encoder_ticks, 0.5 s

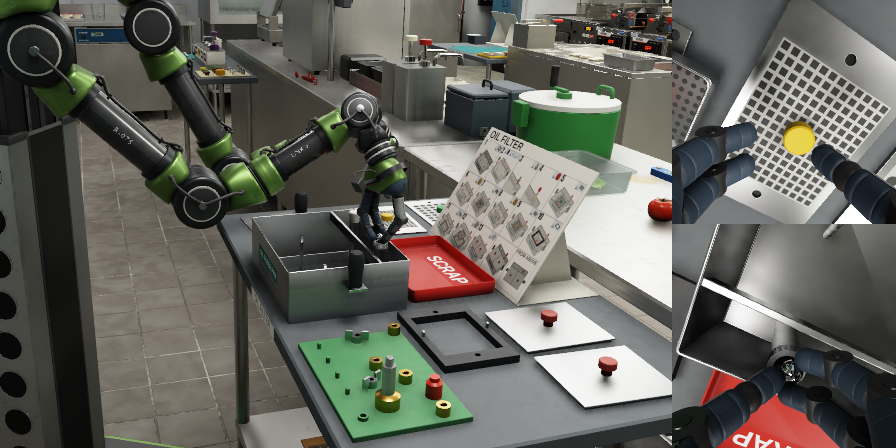R joints -31 37 83 -34 -96 -131, 635 35 132, -1 -1 -100, -87 49 0, 1, tips 0 -9 144, 12 16 147, -12 2 145. L joints 25 21 100 -18 -84 -155, 562 484 72, 0 0 -100, 59 81 0, 36, tips 0 27 145, 12 -26 147, -12 -26 147. Torso joints 604. Base. Camera 831 -1370 650, -19 92 -33, 98 21 2
1700,2467,2994,1659,954,554,1,0,-9,144,12,16,147,-12,2,145,2334,2283,3180,1842,1092,284,36,0,27,145,12,-26,147,-12,-26,147,604,0,0,2048

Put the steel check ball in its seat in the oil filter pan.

1702,2472,2981,1660,961,556,0,0,-6,143,12,5,143,-12,4,146,2333,2284,3178,1841,1093,284,37,0,27,145,12,-27,147,-12,-27,147,604,0,0,2048
